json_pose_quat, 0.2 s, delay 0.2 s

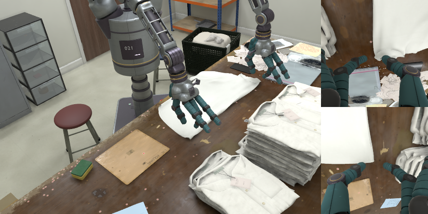R 823 320 866, 20 15 -97, 74 63 25, 63, tips 0 -47 232, 37 165 206, 0 44 235, -37 165 206. L 413 787 864, 0 0 -100, -78 -63 0, 52, tips 0 42 232, 37 -164 207, 0 -39 235, -37 -164 207. Camera 1999 247 1851, -80 -4 -60, 2 99 -10
{"right": {"position": [0.823, 0.320, 0.866], "rotation": [0.060, 0.418, 0.900, 0.110], "gripper": 0.063, "thumb": [0.000, -0.047, 0.232], "index": [0.037, 0.165, 0.206], "middle": [0.000, 0.044, 0.235], "ring": [-0.037, 0.165, 0.206]}, "left": {"position": [0.413, 0.787, 0.864], "rotation": [0.001, -0.902, 0.431, 0.003], "gripper": 0.052, "thumb": [0.000, 0.042, 0.232], "index": [0.037, -0.164, 0.207], "middle": [0.000, -0.039, 0.235], "ring": [-0.037, -0.164, 0.207]}}

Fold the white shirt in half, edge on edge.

{"right": {"position": [0.798, 0.308, 0.875], "rotation": [0.058, 0.361, 0.925, 0.105]}, "left": {"position": [0.408, 0.782, 0.865], "rotation": [0.004, -0.902, 0.431, 0.004], "gripper": 0.053, "thumb": [0.000, 0.041, 0.232], "index": [0.037, -0.163, 0.206], "ring": [-0.037, -0.165, 0.206]}}
